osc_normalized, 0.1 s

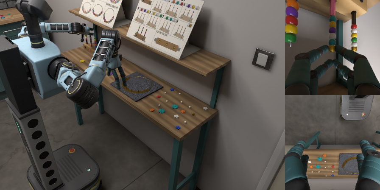R 251 -350 1071, 0 0 -100, 0 100 0, 112, tips 19 -66 131, 19 66 131, -19 66 131, -19 -66 131. L 636 487 975, 76 45 -46, -51 86 0, 11, tips 18 12 131, 19 -15 131, -19 -6 132, -19 7 132. Base. Camera -330 -1190 1706, 55 60 -58, 74 -67 1

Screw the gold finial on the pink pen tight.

[0.000, 0.000, 0.000, 0.000, 0.000, 0.000, -1.00, 0.000, 0.000, 0.000, 0.000, 0.000, 0.000, 0.000, 0.000, 0.000, 0.000, 0.000, 0.000, 0.000, 0.000, 0.000, 0.000, 0.000, -0.074, 1.00, 0.000, -0.047, -0.033, 0.000, 0.069, -0.057, 0.000, 0.064, -0.063, 0.000, -0.068, -0.064, 0.000, 0.000, 0.000]
